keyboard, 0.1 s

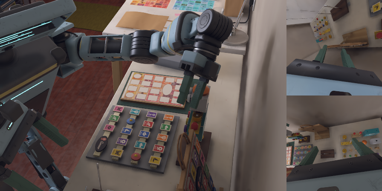R -174 504 434, 65 76 -6, -16 6 -99, 110. L 112 590 720, -33 75 -57, 67 62 42, 46. Base. Camera 951, -1 62 78, 100 1 0

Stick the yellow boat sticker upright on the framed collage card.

B -23 0 1.7
